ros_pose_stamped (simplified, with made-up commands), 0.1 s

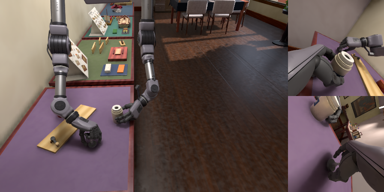R 524 -178 27, 44 3 -90, 13 99 9, 31, tips 15 14 124, 23 77 126, 5 44 74, -11 40 66, -27 38 59. L 375 -33 40, -16 -91 -38, -98 18 0, 56, tips 15 -12 124, 24 -83 125, 5 -84 125, -12 -42 56, -28 -40 51. Base. Camera 1152 -79 706, -79 20 -58, 24 97 -1
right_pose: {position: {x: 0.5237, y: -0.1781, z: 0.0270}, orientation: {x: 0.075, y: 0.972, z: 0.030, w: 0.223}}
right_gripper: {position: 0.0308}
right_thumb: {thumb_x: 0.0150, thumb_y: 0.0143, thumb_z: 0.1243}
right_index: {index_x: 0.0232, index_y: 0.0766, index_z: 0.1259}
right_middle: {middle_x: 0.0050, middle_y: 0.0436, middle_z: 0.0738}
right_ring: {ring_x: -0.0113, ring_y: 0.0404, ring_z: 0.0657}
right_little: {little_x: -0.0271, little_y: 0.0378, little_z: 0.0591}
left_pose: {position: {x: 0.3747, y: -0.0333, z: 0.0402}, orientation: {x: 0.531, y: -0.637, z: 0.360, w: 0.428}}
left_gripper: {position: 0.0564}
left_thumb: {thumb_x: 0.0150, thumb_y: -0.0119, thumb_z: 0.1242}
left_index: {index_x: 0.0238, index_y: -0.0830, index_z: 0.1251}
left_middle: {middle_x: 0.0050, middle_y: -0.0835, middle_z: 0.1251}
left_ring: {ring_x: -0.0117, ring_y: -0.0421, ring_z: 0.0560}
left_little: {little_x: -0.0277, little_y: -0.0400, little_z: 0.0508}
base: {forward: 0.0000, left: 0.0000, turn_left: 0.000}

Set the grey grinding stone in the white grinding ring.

right_pose: {position: {x: 0.5227, y: -0.1779, z: 0.0220}, orientation: {x: 0.075, y: 0.972, z: 0.029, w: 0.223}}
right_gripper: {position: 0.0255}
right_thumb: {thumb_x: 0.0153, thumb_y: 0.0166, thumb_z: 0.1243}
right_index: {index_x: 0.0222, index_y: 0.0706, index_z: 0.1259}
right_middle: {middle_x: 0.0050, middle_y: 0.0437, middle_z: 0.0735}
right_ring: {ring_x: -0.0116, ring_y: 0.0399, ring_z: 0.0653}
right_little: {little_x: -0.0273, little_y: 0.0378, little_z: 0.0591}
left_pose: {position: {x: 0.3744, y: -0.0333, z: 0.0403}, orientation: {x: 0.531, y: -0.637, z: 0.360, w: 0.428}}
left_gripper: {position: 0.0415}
left_thumb: {thumb_x: 0.0160, thumb_y: -0.0261, thumb_z: 0.1231}
left_index: {index_x: 0.0228, index_y: -0.0756, index_z: 0.1245}
left_middle: {middle_x: 0.0050, middle_y: -0.0761, middle_z: 0.1241}
left_ring: {ring_x: -0.0116, ring_y: -0.0421, ring_z: 0.0560}
left_little: {little_x: -0.0273, little_y: -0.0393, little_z: 0.0514}
base: {forward: -0.0001, left: 0.0002, turn_left: 0.000}
